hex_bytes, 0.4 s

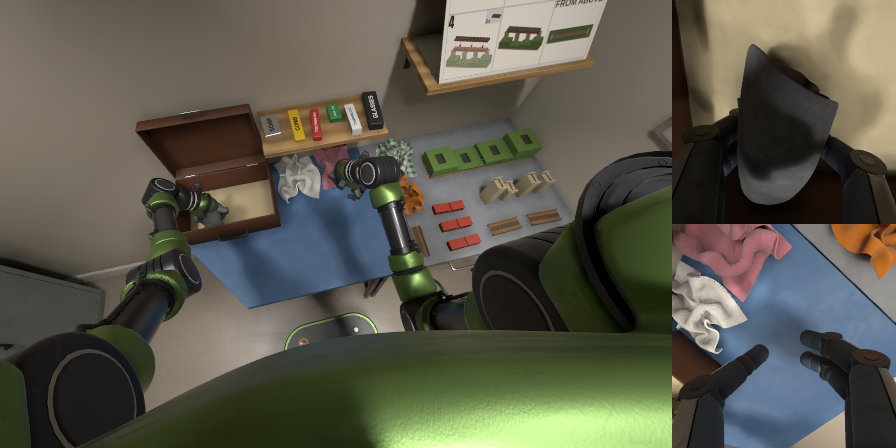R 31 746 456, -5 98 21, 85 15 -51, 29, tips 0 -24 146, 12 23 147, -12 23 146. L -434 905 431, -2 100 8, 97 0 23, 25, tips 0 21 145, 12 -21 147, -12 -21 147. Base. Camera 939, 0 91 41, 100 0 0

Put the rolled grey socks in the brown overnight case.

800800800800800800C378008008008008008008008008007F980384F800800800CD7800800800800800800800800800800800800
